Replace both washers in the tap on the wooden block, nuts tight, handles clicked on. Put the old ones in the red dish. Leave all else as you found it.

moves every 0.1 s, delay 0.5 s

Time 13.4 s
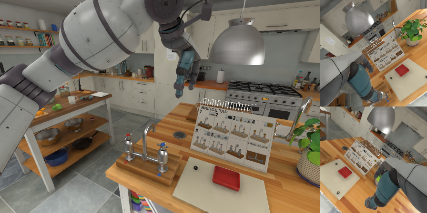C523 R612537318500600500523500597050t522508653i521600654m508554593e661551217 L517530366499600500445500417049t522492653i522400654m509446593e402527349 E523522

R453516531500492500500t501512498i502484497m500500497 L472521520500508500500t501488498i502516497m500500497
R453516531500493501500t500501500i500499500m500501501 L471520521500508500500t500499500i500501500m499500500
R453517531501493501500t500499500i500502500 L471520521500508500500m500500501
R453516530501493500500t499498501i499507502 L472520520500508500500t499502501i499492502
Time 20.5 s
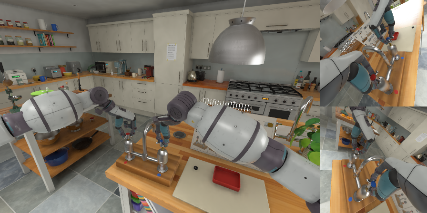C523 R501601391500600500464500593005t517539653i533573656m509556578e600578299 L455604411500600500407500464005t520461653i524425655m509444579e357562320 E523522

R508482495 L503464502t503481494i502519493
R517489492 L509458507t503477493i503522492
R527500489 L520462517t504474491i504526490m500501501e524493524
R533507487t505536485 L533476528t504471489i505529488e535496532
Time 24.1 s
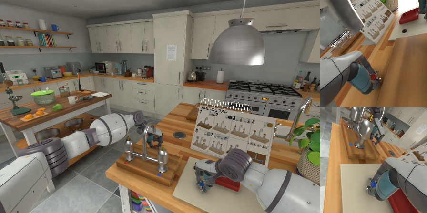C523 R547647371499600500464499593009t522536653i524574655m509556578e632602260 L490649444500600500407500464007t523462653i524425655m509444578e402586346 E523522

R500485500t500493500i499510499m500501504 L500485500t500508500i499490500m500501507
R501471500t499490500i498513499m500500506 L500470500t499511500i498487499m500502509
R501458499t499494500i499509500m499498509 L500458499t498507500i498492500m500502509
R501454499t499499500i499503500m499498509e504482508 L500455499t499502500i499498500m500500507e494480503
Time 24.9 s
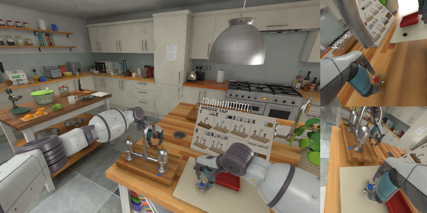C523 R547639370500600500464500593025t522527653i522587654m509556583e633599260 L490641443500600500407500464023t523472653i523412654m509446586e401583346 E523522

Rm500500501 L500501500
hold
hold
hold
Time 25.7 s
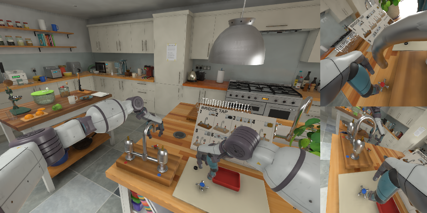C523 R547625370500600500464500593024t521527653i522589655m509554593e634592263 L490627443500600500407500464024t522473653i522412655m509446592e399576347 E523522

hold
hold
Lt499504501i500494501m499500505
Lt499516503i500480503m499498524
Lt499529502i504470501m497473551
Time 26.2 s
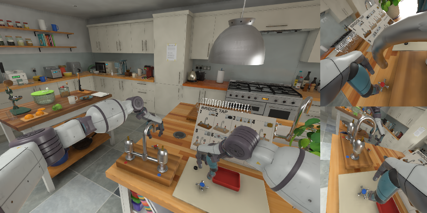C523 R547625370500600500464500593024t521527653i522589655m509554593e634592263 L490627443500600500407500464024t522473653i522412655m509446592e399576347 E523522

Lt501531499i505469498m496433554
Lt501525496i507479496m498436534
Lm500458510
Lm501480500
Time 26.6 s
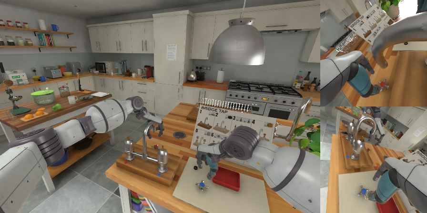C523 R547625370500600500464500593024t521527653i522589655m509554593e634592263 L490627443500600500407500464028t522475653i522408655m508446596e398576347 E523522

hold
Li500499500
Lm500498500
Rt500496501i500506501m500500505
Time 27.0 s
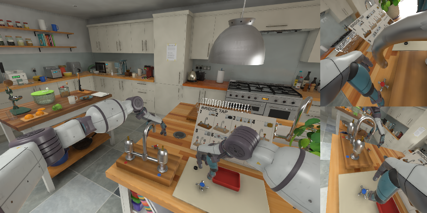C523 R547625370500600500464500593024t521527653i522589655m509554593e634592263 L490627443500600500407500464111t522510653i529373654m505384655e398576347 E523522

Rt500484502i502515502m499503523
Rt500473502i502530501m497528550
Rt501470499i505529499m497567554
Rt500474497i507524497m499564535
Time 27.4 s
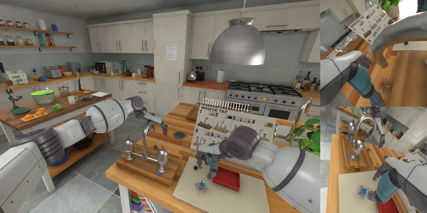C523 R547625370500600500464500593024t521527653i522589655m509554593e634592263 L490627443500600500407500464119t522514652i530370653m506371655e398576347 E523522

Rm500542510
Rm500520500
hold
hold
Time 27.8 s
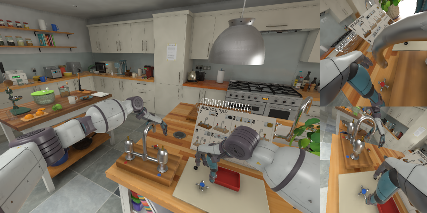C523 R547625370500600500464500593064t521506656i524613657m506567633e634592263 L490627443500600500407500464119t522514652i530370653m506370655e398576347 E523522

hold
hold
hold
hold
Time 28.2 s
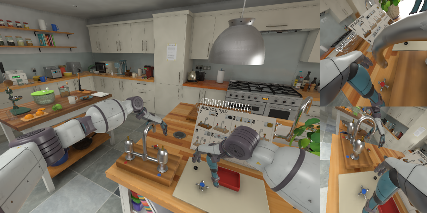C523 R547625370500600500464500593119t521487652i530629654m506627655e634592263 L490627443500600500407500464119t522514652i530370653m506370655e398576347 E523522

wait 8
R493496503500502500500t500507501i500494501m500497500 L500488500t500497501i500503501m500503500
R486492506500504500500t500511501i500490501m500493500 L500476500t500493501i500507501m500507500
R481488508500505499500t500513501i500488501m500490500 L500464501t500490501i500510501m500510500
R479489508500506499500t500511500i500490500m500490500 L500462500t500489501i500510500m500511500
R478487509500506500500t500511500i500490500m500490500 L500458500t499490500i500510500m500511500
R477486510500507500500t500511500i500490500m500489500 L500456500t499490500i500510500m500510500e501480504
R477486511500507500500t500507500i500489500m500489500 L499456499t500489500i500510500m500510500e499479503
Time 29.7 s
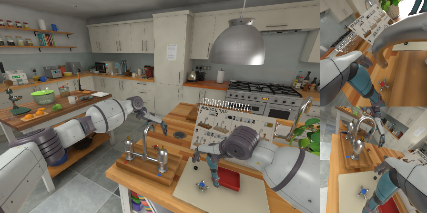C523 R545624371499600500466500594116t521490653i530625654m506628655e632591266 L490624443500600500407500464119t522512652i530372654m506372655e398574347 E523522

R475486510500507500500t500505500i500496500m500489500 L496458496500499500500t500489500i500510500m500511500e495481501
R475485510501507500500t500504500i500496500m500495500 L488464490499496500500t500498500i500501500m500501500
R474484511501507499500t500504500i500497500m500495500 L480470483500492500500t500493500i500504500m500502500
R474485511500507499500t500501500i500498500m500499500 L474478476500490499500t500501500i500502500m500502500
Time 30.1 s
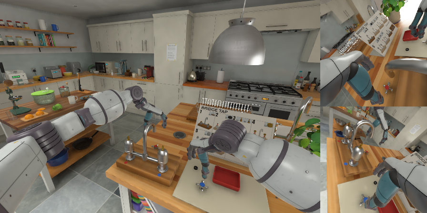C523 R538620374500600500473500596091t521504653i530613655m506617655e628590272 L490610443500600500407500464096t522500654i530384655m506384655e399570348 E523522

R474484510500507500500t500507500i500495500m500496500 L470486472500489499500t500497500i500504500m500505500
R474485510500507500500t500499500i500499500m500499500e475494521 L467492470499488500500t500497500i500503500m500502500
R475485511500507500500t500506500i500495500m500497500 L467493470499487500500t501488499i500507499m500503499
R475486511500507500500t500498500i500502500m500500499 L468493470499487500500t500499500i500501500m500501500
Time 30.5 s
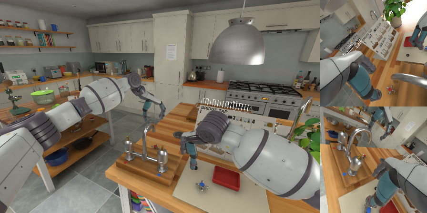C523 R527612379499600500484500599071t521512653i530603655m506604655e617587284 L487591440499600500408499461075t521489653i530394655m506394655e392561346 E523522

R476487511501507499500 L468494470499487500500e461491469
R476489510501507499500m500501500 L469496470499488500500e463490468
R477491509501507500500e479484516 L470499472500489499500
R481501507500505500500e486482512 L477513478499491499500
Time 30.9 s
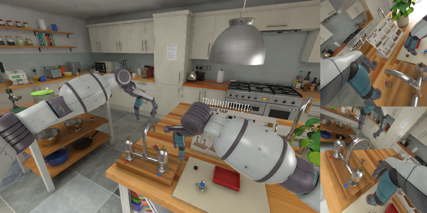C523 R518607383500600500493500600064t521516653i530599655m506601655e610584291 L476586430500600500415500448068t521486653i530398655m506398655e379560339 E523522

R486512506500504500500e490490508 L485527486499495500500
R492520505500503500500e493503504 L494539494499498500500
R496523505e495511501 L498543498
R497521503e497511498 L499543500500499500500
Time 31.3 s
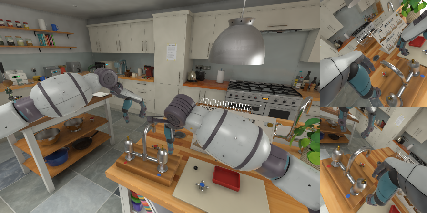C523 R508602387500600500503500600066t521515653i530601655m506601654e599580299 L463583418500600500426500433065t521485653i530399655m506398655e363557326 E523522

R497520501e498511497 L499540500
R499518499501501500500 L499538499
R500519499t500502500i500498500m500498500 L500535499t500499500i500502500m500502500
R500515500500500500500t500506500i500495500m500495500 L500526500t500496500i500505500m500505500
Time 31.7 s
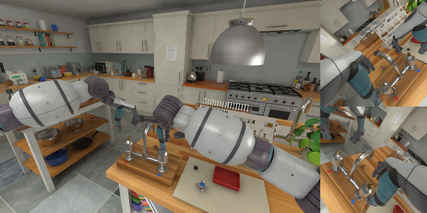C523 R502605390500600500510500600066t521515653i530601655m506601655e595577303 L456593411500600500432500427066t521485653i530399655m506398655e355557318 E523522

R500512501m500495500 L500519500m500505500
Ri500495500m500495500 L500510500t500496500i500505500m500505500
R500502500t500504500i500495500m500495500 Lt500496500i500505500m500505500
Ri500494500m500495500 Lt500496500i500505500m500505500
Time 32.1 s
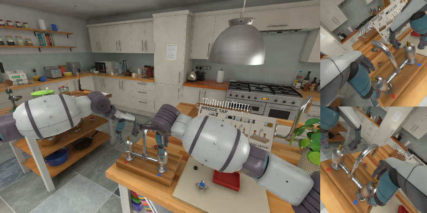C523 R501615391500600500511500599066t521515653i530601655m506601655e594582302 L455612411500600500433500426066t521485653i530399655m506399655e353561316 E523522

Rt500504500i500494500m500495500 Lt500496500i500506500m500505500
Rt500504500i500494500m500495500 Lt500496500i500506500m500505500
Rt500499500i500499500m500495500 Lt500500499i500501500m500505500
Rm500495500 Lm500505500
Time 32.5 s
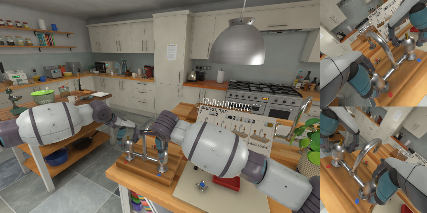C523 R500619391500600500510500599055t521520653i530595655m506595655e593583301 L455618411500600500433500426056t521481653i530405655m506405655e353562315 E523522

Rt500505499i500495499m500499499 Lm500505500
Rt501514498i500491498m500498499 Lt500496500i500504499m500501499
Rt501521496i500487497m500497498 Lt501488499i500508499m500502499
Rt501521496i499487497m500495498 Lt501481497i500512497m500504498
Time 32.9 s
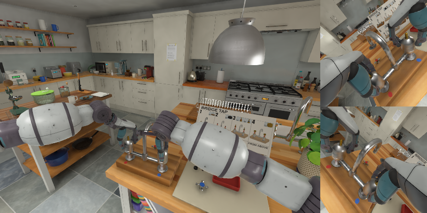C523 R500619391500600500511500599047t521523653i530590655m506590655e594583301 L455618411500600500433500426048t521478654i530410655m506410655e353562316 E523522

Ri499486497m500494498 Lt501480496i500513497m500506498
Rt502519497 Lt501480497i500514497m500507498
hold
R500498499 L500498500
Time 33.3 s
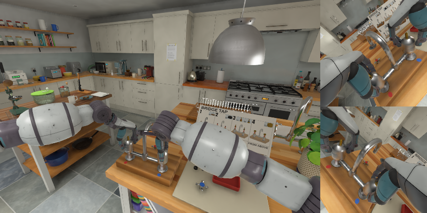C523 R500619391500600500511500599045t521523653i530588655m506588654e593583301 L455618411500600500433500426047t521479653i530410655m506414655e353562316 E523522

R500491499 L500490500
R500481500 L500478500
R500467500 L500462500
R500458499e498480506 L501451500
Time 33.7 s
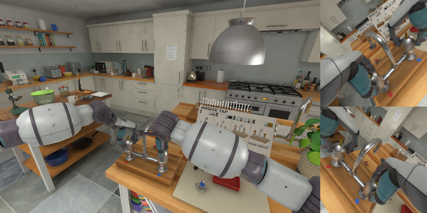C523 R500619391500600500511500599044t521524653i530588655m505587654e594583301 L455618411500600500433500426043t521477653i530412654m506414654e353562315 E523522

R502452498e499478506 L502445503500501500500
R506454496e503478504 L505451509500502501500
R516470491 L511477524499507501500
R527490486 L519505539499512500500e531506532
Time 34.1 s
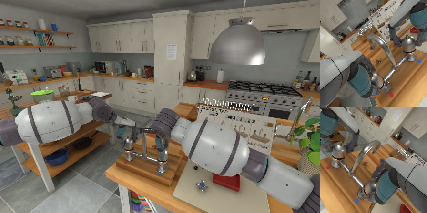C523 R501615390500600500511500599044t521524653i530588655m505587654e594581301 L455614411500600500433500426043t521477653i530412655m505414654e353561315 E523522

R536510482 L522525548499514500500
R540519480 L523528550501514500500
R539526479 L522528548501514500500
R535530479t503520496m501495499e531522471 L521528546501514501500
